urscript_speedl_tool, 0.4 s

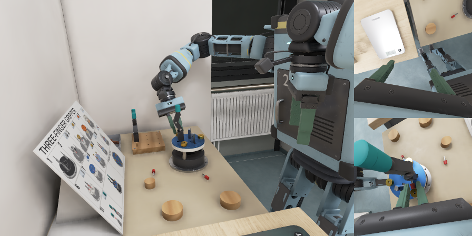R -9 344 837, 28 85 -45, -96 21 -20, 18. L 251 192 453, 0 100 0, 30 0 95, 94. Base. Camera 473, -1 33 94, 100 4 0

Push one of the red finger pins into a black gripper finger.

speedl(in_tool([-0.009, 0.001, -0.002, 0.00, 0.00, 0.00]), a=5) # right
rq_move(235) # right
speedl(in_tool([0.000, 0.000, 0.000, 0.00, 0.00, 0.00]), a=5) # left
rq_move(36) # left
set_base([0.000, 0.000, 0.000])
